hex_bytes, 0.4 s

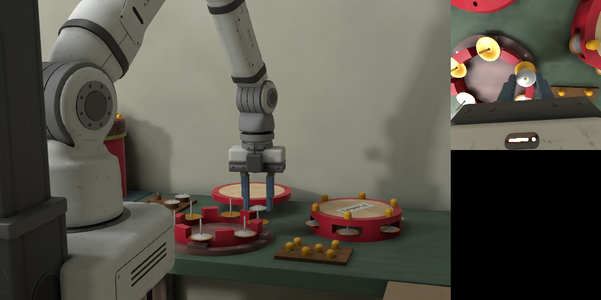R 61 329 1300, 0 100 1, 98 0 -21, 37. Base. Camera 397, 0 16 99, 100 2 0

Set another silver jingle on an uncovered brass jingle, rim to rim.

7FD806910800800800B32800800800
